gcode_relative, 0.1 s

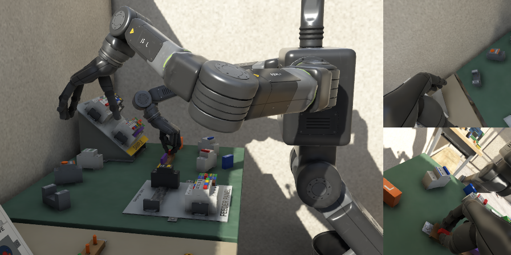R 464 -257 34, 0 -1 -100, -100 3 0, 5, tips 15 36 124, 24 55 126, 6 56 125, -10 40 65, -21 39 58. L 524 295 284, 0 0 -100, -100 0 0, 96, tips 15 12 123, 21 -106 124, 4 -106 125, -13 -107 122, -28 -104 102. Base. Camera 160 1099 458, 16 -96 -23, -99 -16 1

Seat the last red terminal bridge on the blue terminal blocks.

T1 G91 G1 X0.0 Y0.0 Z0.0 A0.0 B0.0 C0.0 S0.0
T1 M100 (middle) -0.8 -1.9 -0.7
T1 M100 (ring) 0.0 0.0 -1.7
T1 M100 (little) 0.0 1.0 -1.2
